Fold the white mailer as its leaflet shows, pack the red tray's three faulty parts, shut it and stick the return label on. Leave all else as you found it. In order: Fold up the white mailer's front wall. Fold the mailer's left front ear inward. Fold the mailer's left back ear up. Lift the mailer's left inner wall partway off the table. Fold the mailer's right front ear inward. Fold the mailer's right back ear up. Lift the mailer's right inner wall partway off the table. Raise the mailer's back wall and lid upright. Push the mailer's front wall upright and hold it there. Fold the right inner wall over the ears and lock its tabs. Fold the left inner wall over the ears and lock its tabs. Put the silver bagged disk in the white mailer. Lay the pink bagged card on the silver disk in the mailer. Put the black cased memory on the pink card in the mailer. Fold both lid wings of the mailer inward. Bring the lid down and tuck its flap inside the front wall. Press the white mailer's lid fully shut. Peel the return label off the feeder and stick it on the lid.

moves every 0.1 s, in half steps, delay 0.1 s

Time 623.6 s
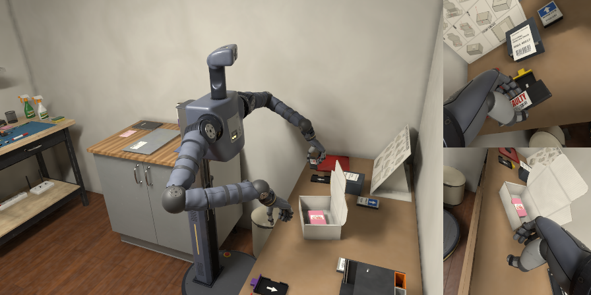C524 R543708528499600500579501561034t515522625i521572625m504572626r488572621l472575609e451651486 L616718671478598503404478519037t515484625i521432626m503432626r487433622l473436609e556643734

L456494402501494501500
L460496398501494499500
L466494395500494497500
L472496395500496494500
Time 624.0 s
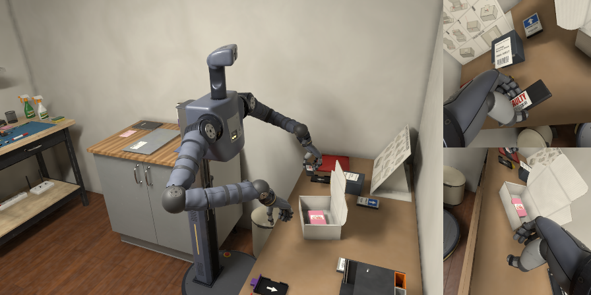C524 R543708528499600500579501561034t515522625i521572625m504572626r488572621l472575609e451650486 L605716647478597503403477513037t515484625i521432626m503432626r487433622l473436609e558665722

L474498395500500492500
L479500394499500490500
L483500393499500490500
L486500393497500489500
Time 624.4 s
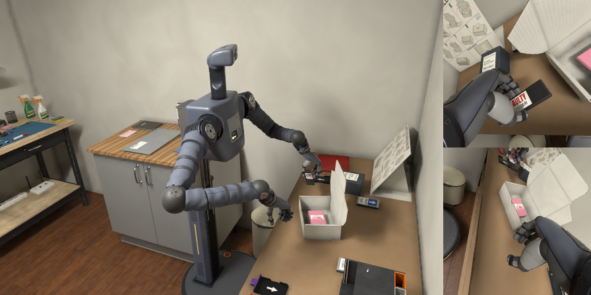C524 R543708528499600500579501561034t515522625i521572625m504572626r488572621l472575609e451650486 L600716624483599502402483511037t515484625i521432626m503432626r487433622l473436609e562682702

L486500393499500487500
L487500394499500484500e514524401
L490500394499500484500t498483497m501503499e513516402
L491500393499500484500e504512402
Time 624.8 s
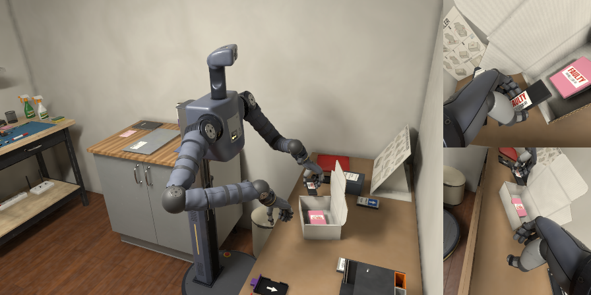C524 R543709528499600500579501561034t515522625i521572625m504572626r488572621l472575609e451651486 L597716600493600501401493511037t515484625i521432626m503432626r487433622l473436609e565690679

L491502393497500486500e501506402
L494506393497502489500
L497510401499500493500
L499508439
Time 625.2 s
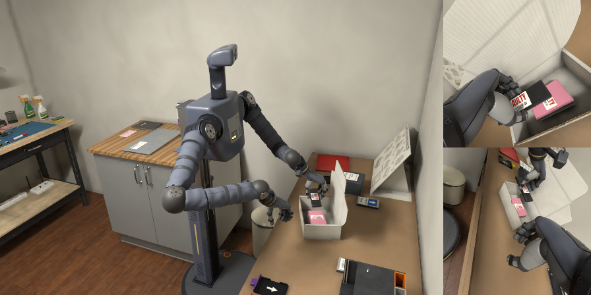C524 R543709528499600500579501561034t515522625i521572625m504572626r488572621l472575609e451651486 L596716576503600500401503511037t514484625i521432626m504431626r487432622l473436609e566691657

hold
L500500503t501483497r500503499
hold
hold
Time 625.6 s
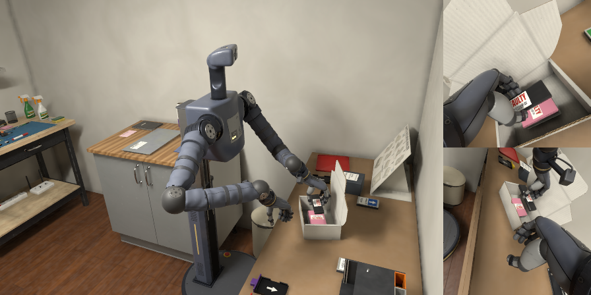C524 R543709528499600500579500561034t515522625i521572625m504572626r488572621l472575609e451650486 L596717568505600500401505511037t514484625i521432626m504431626r487432622l473436609e565691650

hold
L504534496501500510500
L507564496501500518500
L506564497501502516500
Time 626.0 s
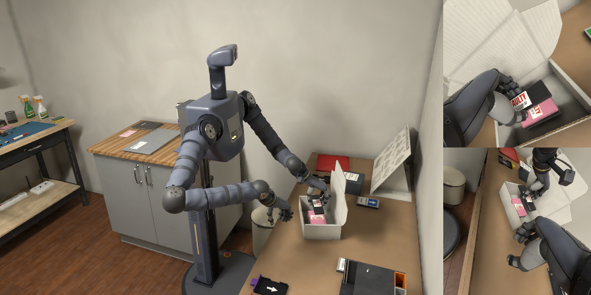C524 R543709528499600500579500561034t515522625i521572625m504572626r488572621l472575609e451650486 L596720568502600500401502511037t514484625i521432626m504431626r487432622l473436609e564691650

L504548499500502508500
L500538500e497502503
L499530499t500487498i500507498m500503499r500502500
L500516500t500496500i500502500m500501500r500501500
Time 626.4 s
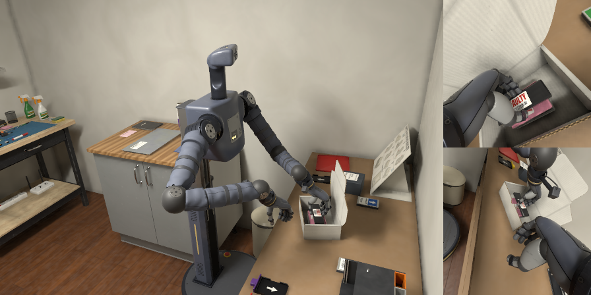C524 R543709528499600500579501561034t515522625i521572625m504572626r488572621l472575609e451650486 L596732568494600501401494512037t514484625i521432626m504431626r487432622l473436609e563692650

Lt500501500i500499500m500499500r500499500l500499500
Lt500502500i500498500m500498500r500498500l500497500
Lt500503500i500497500m500496500r500496500l500496500
Lt500504500i500496500m500495500r500495500l500495500
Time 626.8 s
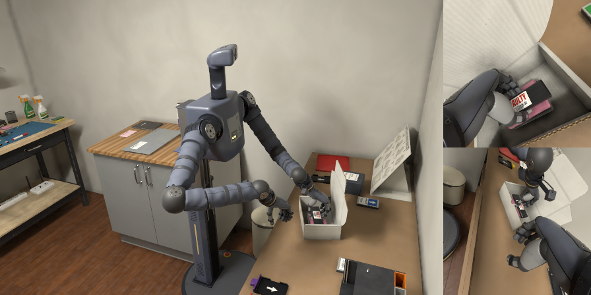C524 R543709528499600500579500561034t515522625i521572625m504572626r488572621l472575609e451650486 L596734568494600501401494512041t515486625i521430626m504430626r487430622l473434609e562692650

Li500491500m500492500r500491500l500488500
Lt500499500l500488500
Lt500496499i500496499l500490500
Lr501499500
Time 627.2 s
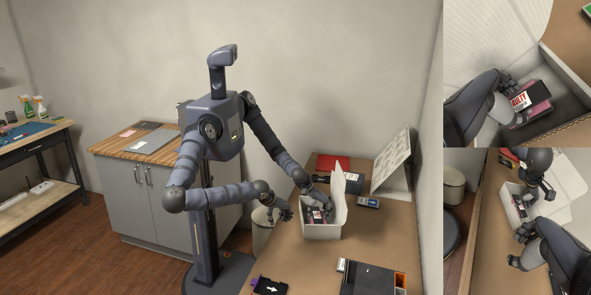C524 R543709528499600500579500561034t515522625i521572625m504572626r488572621l472575609e451650486 L596734568494600501401494512052t514489625i521422626m504422626r487422622l473424609e562692651

L500494500
L499456501t500499500
L496418504t500495500i500504500m500505499r500505500l499504500
L497410520500508500500i500505500m500506499
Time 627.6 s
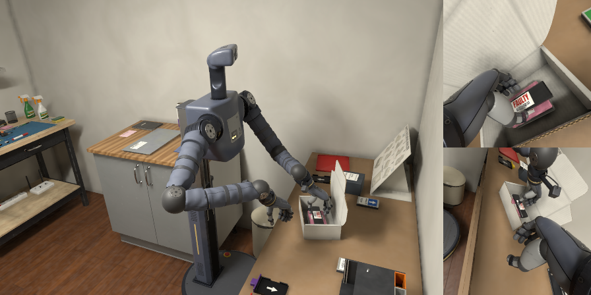C524 R543709528499600500579500561034t515522625i521572625m504572626r488572621l472575609e451650486 L596728568494600500401494512048t515485624i521422625m504421626r488421622l473419609e563692650

L499424541500516497500r500505500l500504500e530486541
L503452565500526494500t500500501i500501500m500500501l500503500
L507478581500532492500t501496500i500501500m500501500
L509492588500534492500t500498500i500502500m500502500
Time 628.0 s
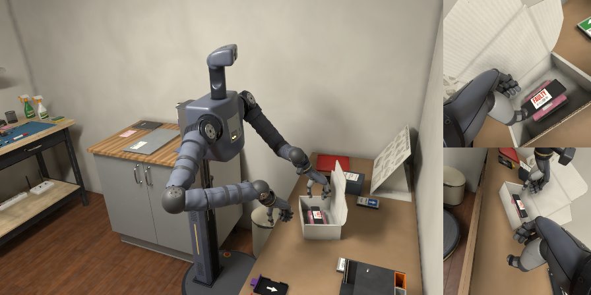C524 R543709528499600500579500561034t515522625i521572625m504572626r488572621l472575609e451650486 L596714578498600501404497526040t515481624i521426625m504426625r488427622l473424609e568689659

L506494588499536493500t500496499
L506494588500536494500t501492498i500505499m500503499
L507492586501536493500t500498500i500501500m500501500e501450626
L507492586500536492500t500502501i500499501m500499501e497436624
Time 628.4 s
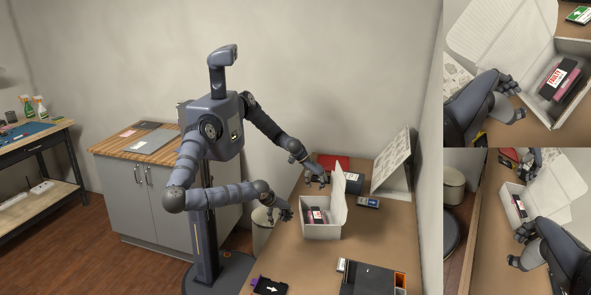C524 R543708528499600500579500561034t515522625i521572625m504572626r488572621l472575609e451650486 L598713595503600501412502548032t515476624i521429625m504429625r488427622l472425609e569685685

L507494581499532493500i500498501m500499501e490430615
L503496551499520496500
hold
hold
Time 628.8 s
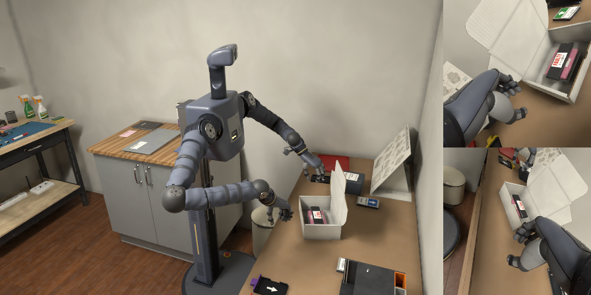C524 R543708529499600500579501561034t515522625i521572625m504572626r488572621l472575609e451650486 L599711611509600499426507567034t515478624i521428626m504428626r488427622l472425609e568672708

L503500497
R504498499 L501500501499498501500
R523494494510512501500 L506494508490490504500
R542488489520524503500 L508488511482480507500
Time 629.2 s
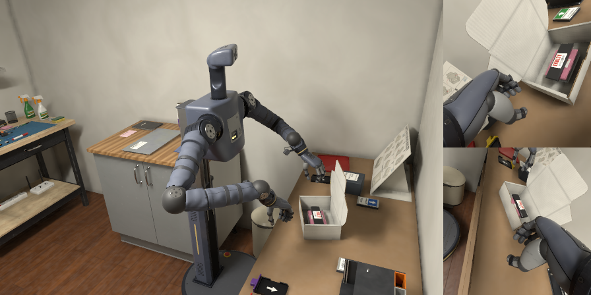C524 R544708528499600501580500560035t515522625i521572625m504572626r488572621l472575609e451651486 L600711611508600497425507565034t515478625i521428626m504428626r488427622l472425609e568672708

R551488483523528503500 L510484513476476507500
R552488482524530501500 L510484513476476507500
R554486483524530501500 L510484513476476507500
R552486484524530501500 L510484513476476507500
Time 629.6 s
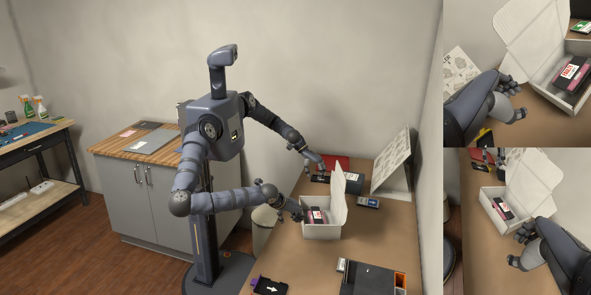C524 R555706525499598519591492541035t515522625i521572625m504572626r488572621l472575609e456655487 L602708613504598481414513549034t515478625i521428626m504428626r488427622l472425609e564670713

R551488483523530503500 L510486513477476508500
R551488483523530503500 L510486513477476508500
R551488483524530501500 L510486513476476507500
R551488483524530501500 L507486513476476507500
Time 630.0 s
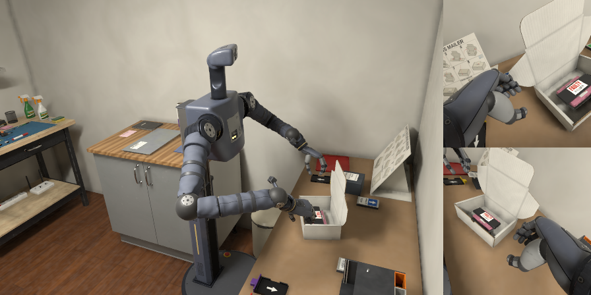C524 R566703522504593537598489518035t515522625i521572625m504572626r488572621l472575609e462660488 L604704615503594465406514530034t515478625i521428626m504428626r488427622l472425609e560669718

R549488484523530503500 L507484513476476507500
R551488486523530503500 L507484513475476508500
R552490484524530501500 L508486511475476508500
R549488484524530501500 L510488513476476507500
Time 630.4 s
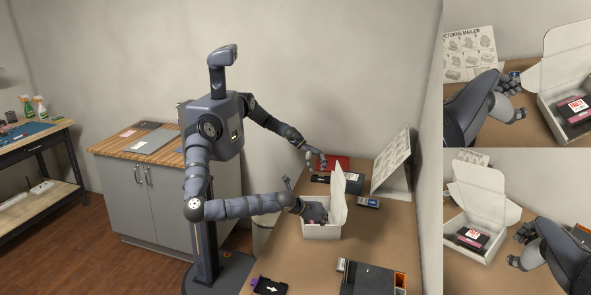C524 R578700519512585551599490493035t515522625i521572625m504572626r488572621l472575609e467664490 L606700617505585448401512510034t515478625i521428626m504428626r488427622l472425609e554670721

R549488484523530503500 L510488510477476508500e477510506
R549490484523530503500 L510486510477476508500
R552490487524530501500 L513488510476476507500
R557492489523528503500 L518490504476478507500
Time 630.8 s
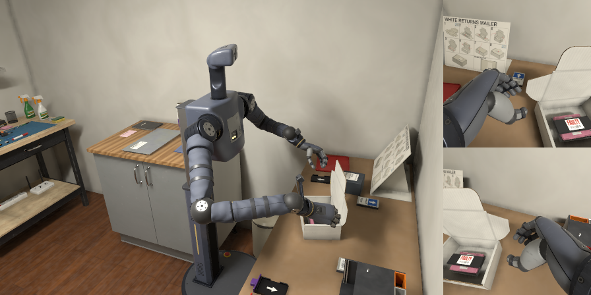C524 R588697516522576561596494473035t515522625i521572625m504572626r488572621l472575609e474668492 L608698619510577437400507493034t515478625i521428626m504428626r488427622l472425609e548672722

R572496499518522501500 L535494493480480506500
R583502507513516501500 L549498482487486504500
R557504508506510500500 L538502484494492503500
R520502503
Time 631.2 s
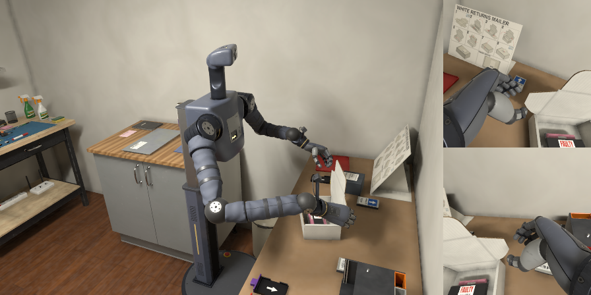C524 R605696516532567567590501456035t515522625i521572625m504572626r488572621l472575609e486672497 L616696617517567428403500477034t515478625i521428626m504428626r488427622l472425609e546679717

hold
L493496501499500499500
hold
R503502500
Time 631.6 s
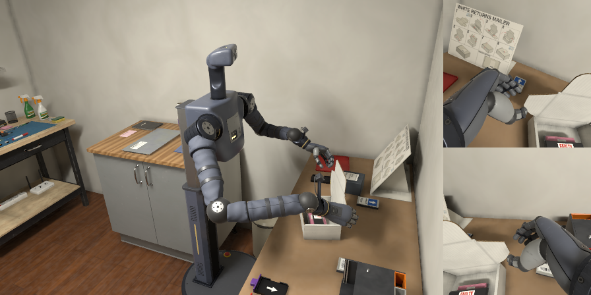C524 R605696516533567566589501455035t515522625i521572625m504572626r488572621l472575609e488672497 L617696617517567428403500477034t515478625i521428626m504428626r488427622l472425609e547680716

hold
hold
R503506514 L500508486
R510514527 L501516473
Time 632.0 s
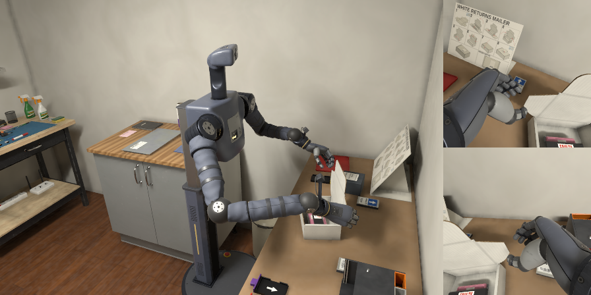C524 R606696516533567566589501455035t515522625i521572625m504572626r488572621l472575609e488672497 L617696617517567428403500477034t515478625i521428626m504428626r488427622l472425609e547680716

R514520531e514506508 L507518467
R514520531 L507520467
R513518533500498500500 L506518469
R511518531 L503518472500498500500e507518470
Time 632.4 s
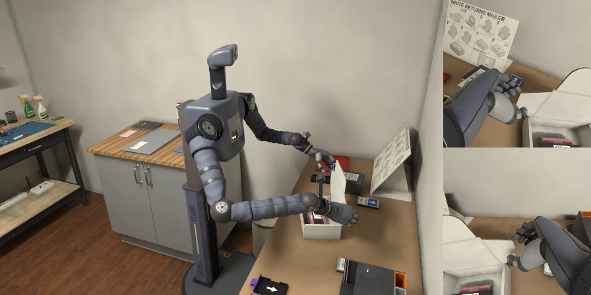C524 R609700522533567566589501455035t515522625i521572625m504572626r488572621l472575609e490674499 L618700610517567428403500477034t515478625i521428626m504428626r488427622l472425609e548685709

R507510518 L501510482e506510483
Le501502493
hold
Rt500505500i500496500m500495500r500496500l500496500 Lt500495500i500505500m500505500r500505500l500504500
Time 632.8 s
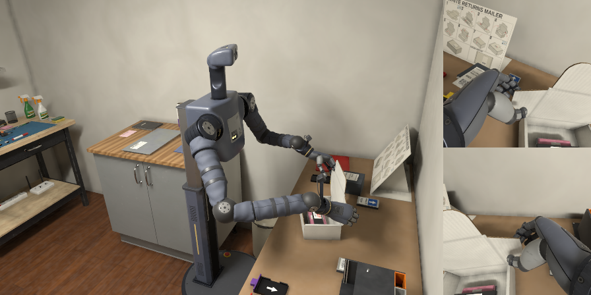C524 R610702527532567567590501456035t515522625i521572625m504572626r488572621l472575609e492675501 L619702606518567428403500476034t515478625i521428626m504428626r488427622l472425609e548688705

Rt500506500m500494500r500495500l500495500 Lt500494500i500506500m500506500r500506500l500505500
Ri500496500m500494499r500495500l500495500 Li500506500m500506500r500506500l500505500
Rt500505500i500496500m500494499r500495500l500495500 Lt500495500i500506500m500506500r500506500l500505500
Rt500505500i500496500m500494500r500495500l500495500 Lt500496500i500506500m500506500r500506500l500505500
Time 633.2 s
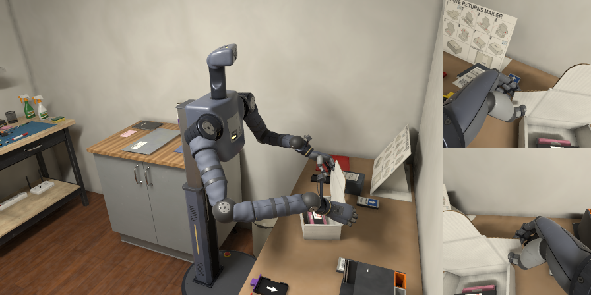C524 R610702527532567567590501456024t515528625i521567625m504566625r488567621l472570609e492675501 L619702606518567428403500476023t515472625i521435626m504434626r488433622l472430609e548688705

Ri500496500r500495500l500495500 Lt500496500i500506500m500506500r500506500l500505500
Rt500505500i500496500m500495500r500495500l500495500 Lt500496500i500506500m500506500r500506500l500505500
Rt500505500i500496500m500494500r500495500l500495500 Lt500495500i500506500m500506500r500506500l500505500
Rt500505500i500495500m500494500r500495500l500495500 Lt500495500i500507500m500507500r500506500l500505500
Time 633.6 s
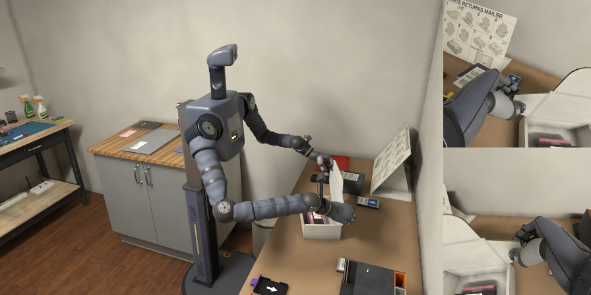C524 R610702527532567567590501456013t515533625i521562625m504560626r488561622l472563609e492675501 L619702606518567428403500476011t515467625i521442626m504441626r488441622l472437609e548688705

Rt500505500i500495500m500494500r500495500l500495500 Lt500495500i500507499m500507499r500506499l500505500
Rt499505500i500495500r500495500l500495500 Lt500495500i500505499m500502499r500505499l500505500
Rt500500499i500495500m500499499r500495500l500495500 Lt500496499i500503499m500503499r500507500l500509500
Rt500500499i500495500r500495500l500495500 Lt501489496i499505498m500504498l500509500
